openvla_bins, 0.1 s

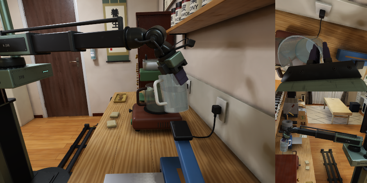R 164 -44 552, 56 79 27, 33 9 -94, 13. Camera 379, -3 -96 -28

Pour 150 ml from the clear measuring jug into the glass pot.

133 122 135 117 129 120 1
